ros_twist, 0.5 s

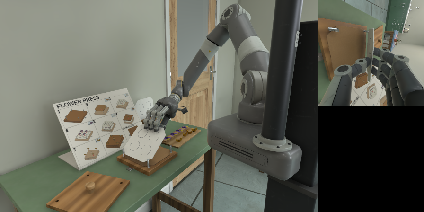R 441 190 936, -22 84 -50, -15 48 87, 0, tips 0 -11 175, 30 9 177, 0 9 177, -30 7 178. Base. Camera -293 671 1279, 79 -55 -27, -58 -81 -3

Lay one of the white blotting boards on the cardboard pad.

twist: {linear: {x: 0.000, y: 0.001, z: -0.024}, angular: {x: 0.00, y: 0.00, z: 0.00}}
gripper: {position: 0.000}
thumb: {thumb_x: 0.000, thumb_y: 0.000, thumb_z: 0.000}
index: {index_x: 0.000, index_y: 0.000, index_z: 0.000}
middle: {middle_x: 0.000, middle_y: 0.000, middle_z: 0.000}
ring: {ring_x: 0.000, ring_y: 0.000, ring_z: 0.000}
cmd_vel: {linear: {x: 0.000, y: 0.000}, angular: {z: 0.000}}
